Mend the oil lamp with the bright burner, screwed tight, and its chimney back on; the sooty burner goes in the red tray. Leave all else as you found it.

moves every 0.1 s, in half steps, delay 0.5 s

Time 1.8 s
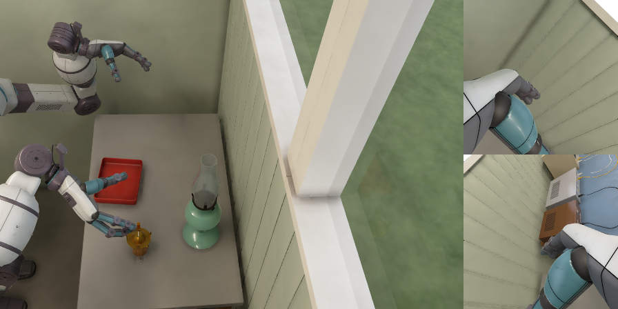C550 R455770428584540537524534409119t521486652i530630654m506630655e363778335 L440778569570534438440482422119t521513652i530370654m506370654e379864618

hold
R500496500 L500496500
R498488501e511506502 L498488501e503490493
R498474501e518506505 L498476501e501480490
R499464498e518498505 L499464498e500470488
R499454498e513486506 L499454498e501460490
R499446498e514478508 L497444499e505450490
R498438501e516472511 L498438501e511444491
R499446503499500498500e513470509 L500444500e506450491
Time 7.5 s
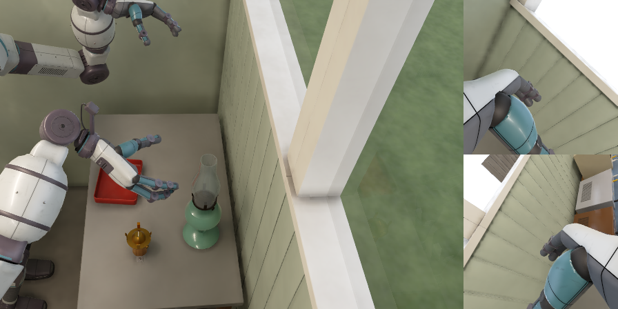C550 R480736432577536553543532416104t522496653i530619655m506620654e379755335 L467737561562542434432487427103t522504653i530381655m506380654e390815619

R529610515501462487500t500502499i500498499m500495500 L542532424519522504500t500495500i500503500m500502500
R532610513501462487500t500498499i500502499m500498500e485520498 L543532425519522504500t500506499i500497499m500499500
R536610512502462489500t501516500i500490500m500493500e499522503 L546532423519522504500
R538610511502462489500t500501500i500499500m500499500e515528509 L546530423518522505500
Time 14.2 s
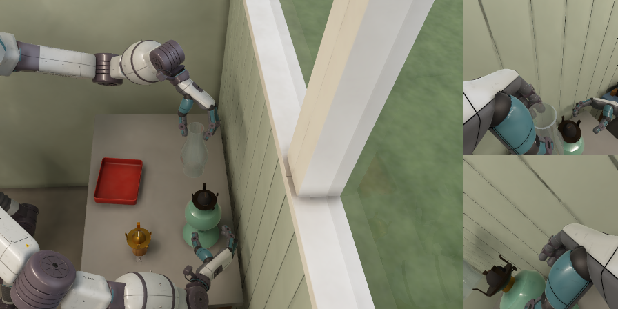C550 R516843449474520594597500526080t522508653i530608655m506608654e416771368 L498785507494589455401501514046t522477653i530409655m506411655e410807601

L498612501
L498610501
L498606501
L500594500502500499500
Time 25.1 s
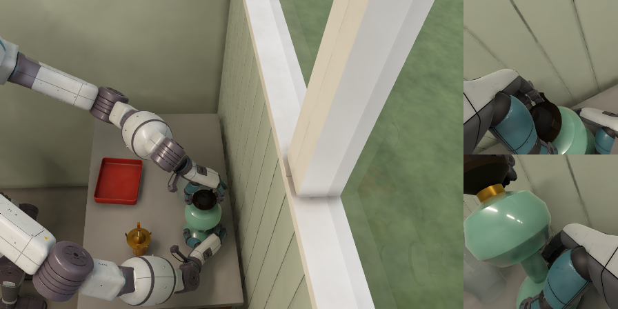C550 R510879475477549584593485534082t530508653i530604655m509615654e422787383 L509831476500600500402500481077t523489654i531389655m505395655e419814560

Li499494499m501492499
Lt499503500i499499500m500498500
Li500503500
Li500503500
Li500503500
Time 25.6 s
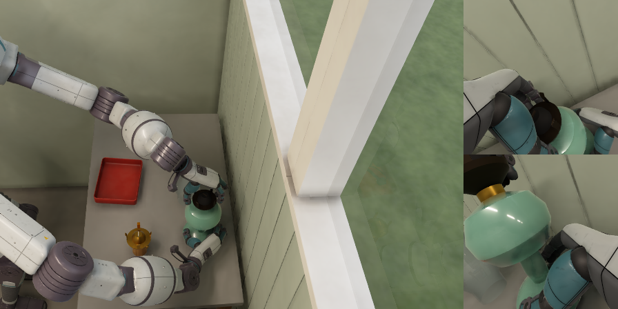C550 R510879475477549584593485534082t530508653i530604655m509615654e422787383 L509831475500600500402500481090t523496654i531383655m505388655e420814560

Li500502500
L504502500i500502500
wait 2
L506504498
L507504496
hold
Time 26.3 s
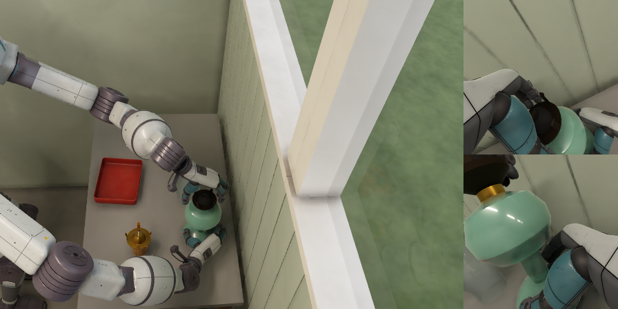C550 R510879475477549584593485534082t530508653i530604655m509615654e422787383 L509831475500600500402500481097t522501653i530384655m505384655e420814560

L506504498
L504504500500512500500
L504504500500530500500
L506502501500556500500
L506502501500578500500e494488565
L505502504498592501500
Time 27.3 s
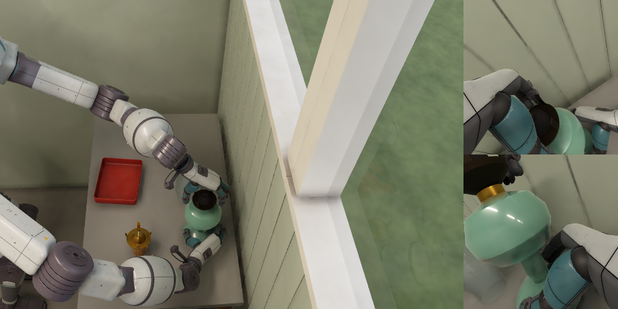C550 R510879475477549584593485534081t530508653i530604655m509615654e422787383 L509831474500600501400500509097t522501653i530384655m505384655e419812567

L515478502504554495500
L518474495506536491500
L519480481508528490500
L506496472513522491500
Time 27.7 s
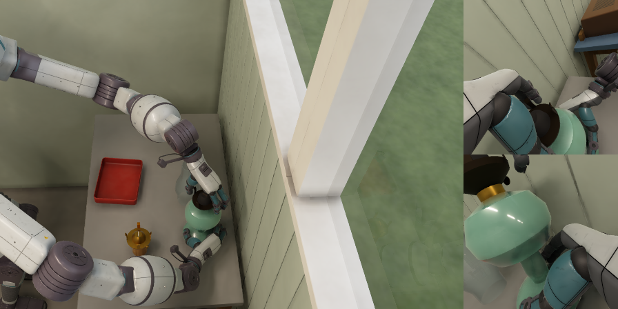C550 R510879475477549584593485534081t530508653i530604655m509615654e422787383 L509831475500600502427499569097t522501653i530384655m505384655e420807575

L483506470519512493500
L465514468522504500500
L461514458519500511500
L472512444514498522500
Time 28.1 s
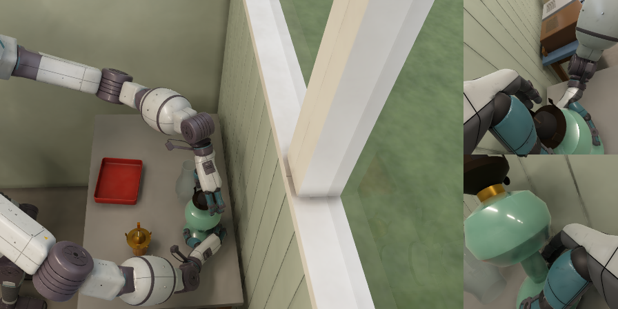C550 R510879475477549584593485534081t530508653i530604655m509615654e422787383 L512827474506600504458499591097t522501653i530384655m505384655e424801572

L488510432507496526500
L509508433500496526500t502499500
L528502437492496524500
L547500451485498521500e514466425
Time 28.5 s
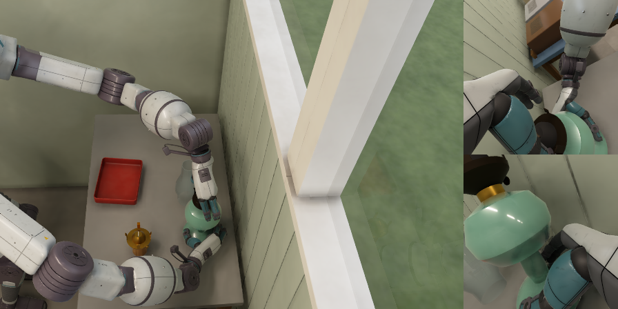C550 R510879475477549584593485534081t529508653i530604655m509615654e422787383 L507828469509598516465488593097t520501653i530384655m505384655e427798566

L561496466478498514500t501497500e515454445
L571492488475498506500t500497500e515452476
L575488509473496498500e511460502
L565492532475496490500t498499500e505488530
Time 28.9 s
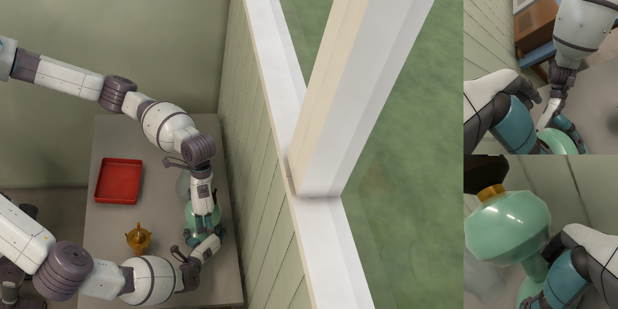C550 R510879475477549584593485534081t530508653i530604655m509615654e422787383 L505829456491598520467478592098t521502653i530384655m505384655e431793549

L556490550479498482500e498512556
L537494562485500476500t497500500e491532579
L516496570491500475500t497501500
L495496570500500474500t497502500
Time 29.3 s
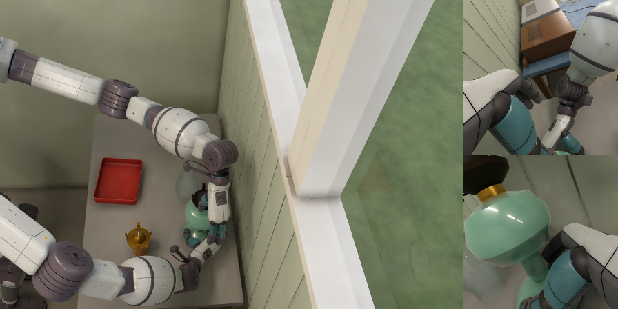C550 R510879475477549584593485534081t530508654i530604655m509615654e422787383 L516827449482598505467489594095t524499653i530384655m505384655e434783541

L474504564508500476500
L455508548516500480500t498503500
L442512532522498486500
L438514511525498494500t500503500
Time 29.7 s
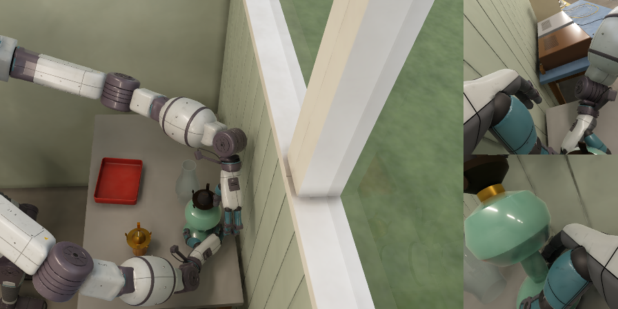C550 R509879475477549584593485534081t530508654i530604655m509616654e422787383 L526824458495600492465505594094t523498653i530384655m505384655e432788555

L439516489525498503500t501503499
L445514469524500511500
L454514451521498518500t502502499e520474449
L471514440513498525500t503502500
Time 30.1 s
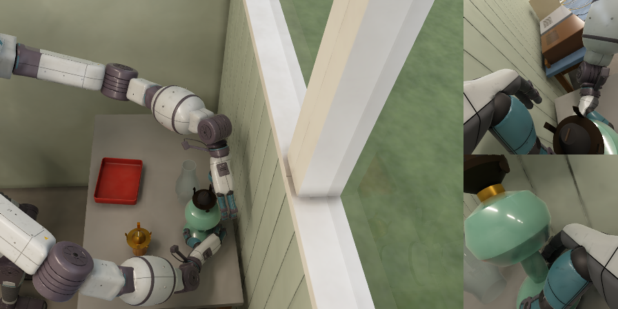C550 R510879475477549584593485534081t530508654i530604655m509615654e422787383 L520824470511599500466504594095t520499654i530384655m505384655e428793573

L490510433507498529500t504501500
L512508433498496527500t504499501
L531504437492496524500
L550500452484496520500t502497501
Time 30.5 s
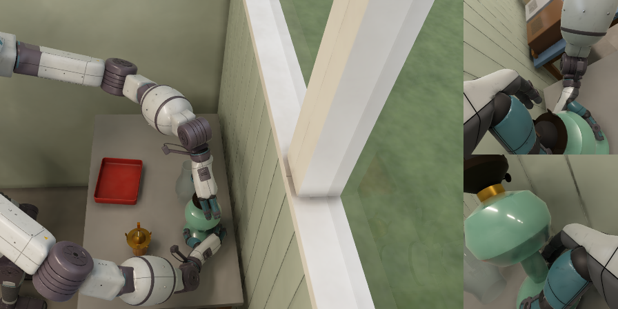C550 R510879475477549584593485534081t530508654i530604655m509615654e422787383 L507827469509598517465488593097t519501653i530384655m505384655e429790570

L565494468478498514500t501496501
L572492490474498504500t499496500
L571490511473498496500t498496500
L565492535476498489500
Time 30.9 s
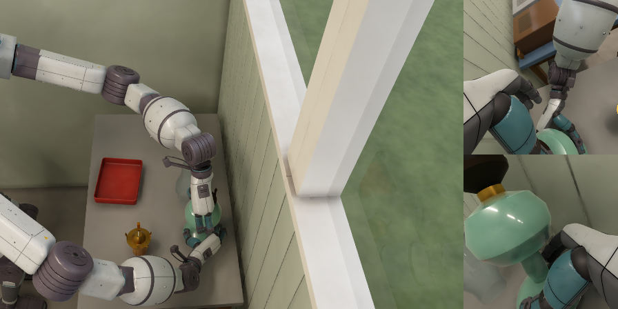C550 R510879475477549584593485534081t530508654i530604655m509615654e422787383 L505828456491598520466478592100t522504653i530384655m505384655e433786552

L554492551479498482500t497499500
L535494563486498478500t497500500e492530584
L514494570493498474500t496500500e486536604
L492498569502500473500t497501500
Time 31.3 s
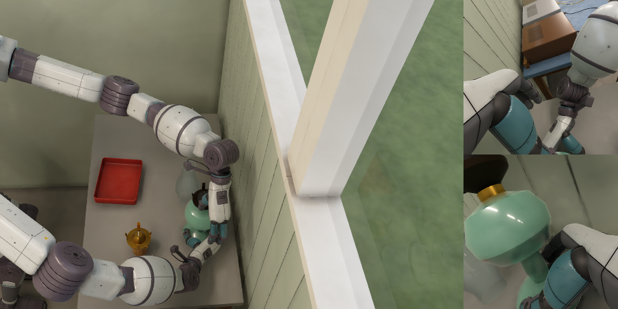C550 R510879475477549584593485534081t530508654i530604655m509615654e422787383 L517826449482598505467490594096t524500653i530384655m505384655e434783541

L472502560510500475500t497502500
L454508546517500482500t498503499
L441514530521500489500t499504499
L437514509524500497500
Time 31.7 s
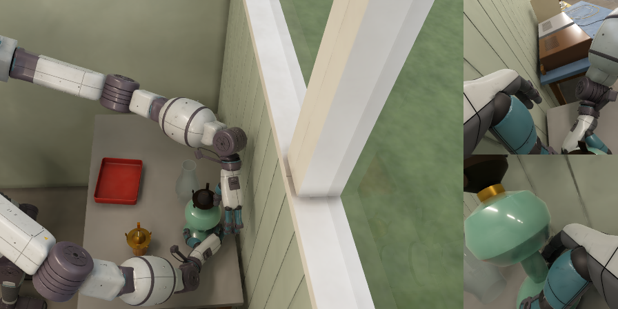C550 R510879475477549584593485534081t530508654i530604655m509616654e422787383 L526824459495600492465506593094t523498654i530384655m505384655e432788556

L438516488525498503500t501504499
L445516466524498511500
L456516450519498519500t503503500e521474447
L476514440513498525500e524472426
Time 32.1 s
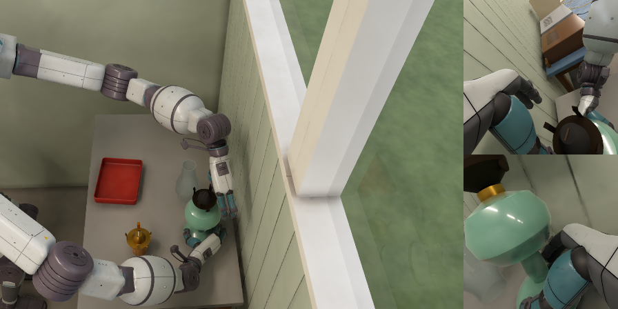C550 R510879475478549584593485534081t530508654i530604655m509615654e422787383 L519824471512599500465504594093t519497654i530384655m505384655e428793573

L493510433507498526500t504501501
L514508432498496527500t504499501
L534500438490496525500t503497501
L551498453481496519500t502496501
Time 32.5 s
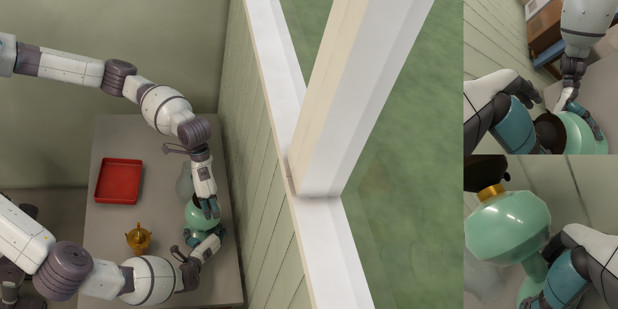C550 R510879475478549584593485534081t530508654i530604655m509615654e422787383 L507827468509598517465487593097t518501652i530384655m505384655e429791570

L564496471477498512500t501495501
L571494493474498504500t500495500e509472470
L572490513473498496500t498496500e507474500
L566488536477498486500e502496532
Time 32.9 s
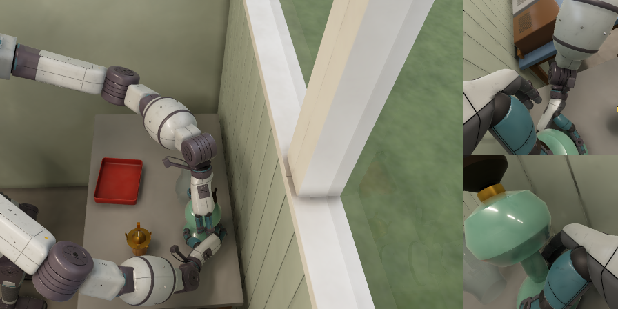C550 R510879475478549584593485534081t530508654i530604655m509615654e422787383 L505828455490598520466478592100t522504653i530384655m505384655e433786551

L552488552481498481500t497499500e494520558
L532494565488498477500t497500500e490534585
L512496571493498474500t496501500e483538603
L499498558498500478500
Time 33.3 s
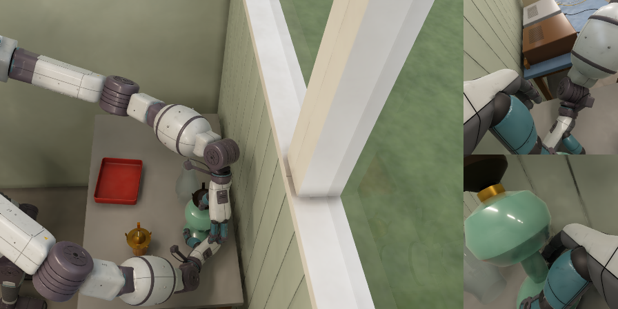C550 R510879475478549584593485534081t530508654i530604655m509616654e422787383 L517826449482598504467490594096t525500654i530384655m505384655e434781542

Lt497503499
L499506506
Lt499503499
Lt500503500
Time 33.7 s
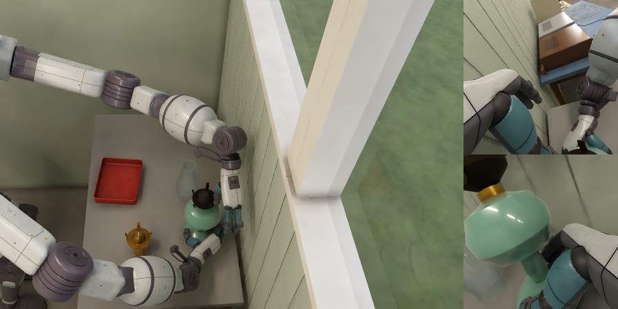C550 R510879475478549584593485534081t530508654i530604655m509616654e422787383 L526823459496600492465506593093t523497654i530384655m505384655e433786558

L502506506502500499500
L495508515503500493500t501502500
L501510509503500498500
L515510486503500508500t502502500
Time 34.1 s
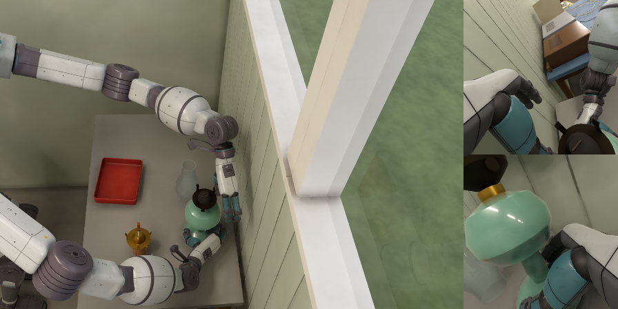C550 R510879475478549584593485534081t530508654i530604655m509616654e422787383 L525823465503600492466509594095t520499653i530384655m505384655e431788563

L528510470503500512500
L534518471505500508500t501500500
L524522501507500503500t500498500
L506518536509500499500
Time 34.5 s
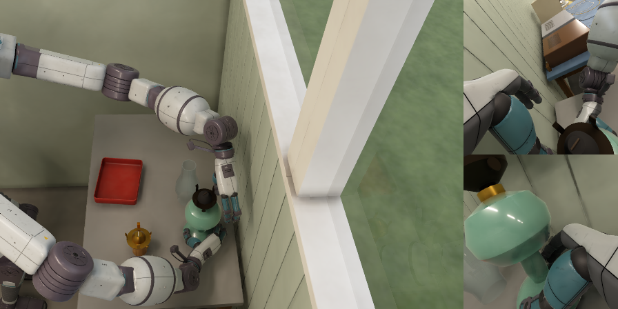C550 R510879475478549584593485534081t530508654i530604655m509616654e422787383 L525823467506600494466508594096t520500653i530384655m505384655e431789566

L485514559
L468514558
L455514545e480526579
L447514532
